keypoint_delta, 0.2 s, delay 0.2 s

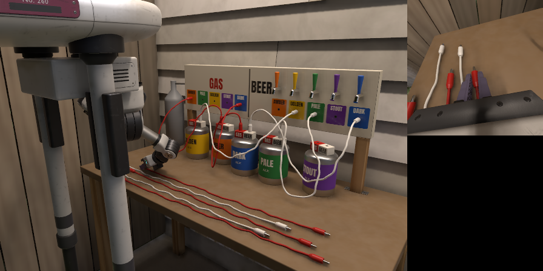R -283 524 1358, -64 54 55, 65 0 76, 14. Base. Camera 539, 0 27 96, 100 1 0

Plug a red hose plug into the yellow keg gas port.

R492458497518519500500519480 B500500500
